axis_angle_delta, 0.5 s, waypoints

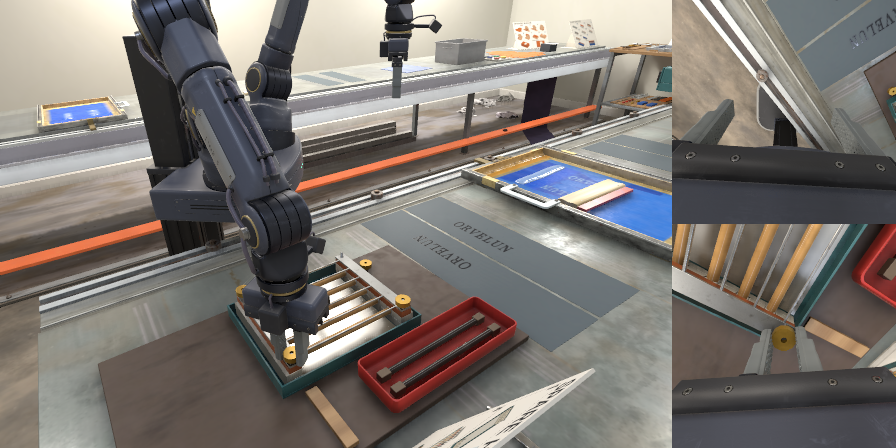R 300 -621 76, 0 0 -100, 97 -26 0, 25. L 442 57 330, 0 0 -100, 0 -100 0, 110. Base. Camera 440 -1064 544, -13 87 -48, 99 13 -3

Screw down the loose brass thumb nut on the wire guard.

right position: 0.0 0.0 0.0; rotation: 0.00 0.00 -1.00 18.8; gripper: 0.0
left position: 0.0 0.0 0.0; rotation: -0.63 -0.78 0.03 0.1
base: 0.0 0.0 0.0
